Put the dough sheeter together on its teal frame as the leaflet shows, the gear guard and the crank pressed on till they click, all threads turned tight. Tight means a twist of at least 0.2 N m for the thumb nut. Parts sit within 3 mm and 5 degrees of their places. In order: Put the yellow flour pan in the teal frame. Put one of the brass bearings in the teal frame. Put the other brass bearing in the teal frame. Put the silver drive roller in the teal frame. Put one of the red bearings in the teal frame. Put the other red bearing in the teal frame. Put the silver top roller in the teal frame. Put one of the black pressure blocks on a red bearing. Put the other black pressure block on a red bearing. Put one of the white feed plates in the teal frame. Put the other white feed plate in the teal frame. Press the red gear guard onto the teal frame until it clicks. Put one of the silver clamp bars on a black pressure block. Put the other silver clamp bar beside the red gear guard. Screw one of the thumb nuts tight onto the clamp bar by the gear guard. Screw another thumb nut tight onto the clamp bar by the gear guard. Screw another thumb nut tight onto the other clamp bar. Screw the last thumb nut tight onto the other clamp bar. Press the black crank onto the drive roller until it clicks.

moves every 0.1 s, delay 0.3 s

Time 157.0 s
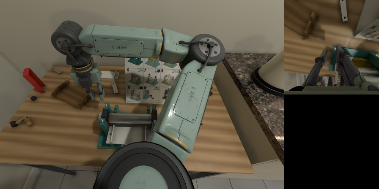C552 R451602328500600500599500511026e545553322 E502552

B498509542
B499507532
B499505521
B500503510
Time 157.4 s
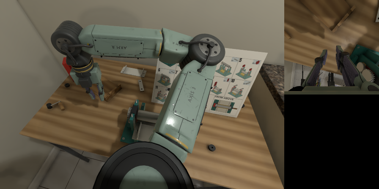C552 R451602328500600500599500511026e543553323 E502552

hold
hold
hold
hold
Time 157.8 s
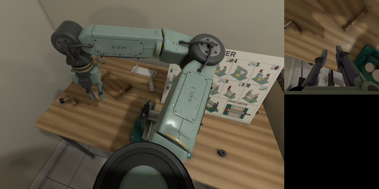C552 R451602328500600500599500511026e541553323 E502552

R503501510500502500500
R508502522500504500500
R515502535500506500500
R520502543500508500500
